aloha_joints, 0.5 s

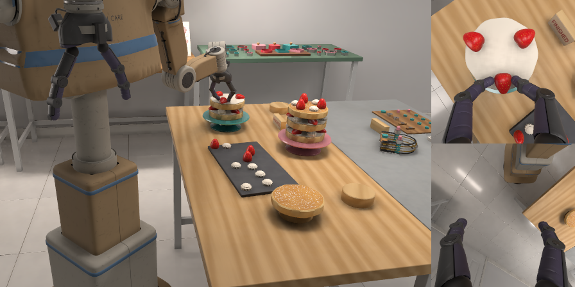R joints 128 32 -109 107 -84 31 71, 366 -249 1301, 0 0 -100, 0 100 0, 126, tips 0 -74 146, 0 74 147. L joints -4 11 88 97 37 -85 72, -49 705 1001, -11 37 -92, 96 28 0, 30, tips 0 23 147, 0 -24 147. Torso joints 732. Base. Camera 941 -661 1522, -55 73 -40, 79 61 3
[-0.062, 0.191, 1.533, 1.690, 0.650, -1.479, 1.252, 0.23, 0.000, 0.023, 0.147, 0.000, -0.024, 0.147, 2.240, 0.559, -1.900, 1.860, -1.462, 0.547, 1.237, 1.00, 0.000, -0.074, 0.146, 0.000, 0.074, 0.147, 0.732, 0.000, 0.000, 0.000]

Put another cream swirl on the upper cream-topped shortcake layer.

[-0.060, 0.191, 1.537, 1.689, 0.648, -1.478, 1.249, 0.40, 0.000, 0.034, 0.146, 0.000, -0.033, 0.146, 2.240, 0.559, -1.899, 1.860, -1.462, 0.547, 1.237, 1.00, 0.000, -0.074, 0.146, 0.000, 0.074, 0.147, 0.732, 0.000, 0.000, 0.000]
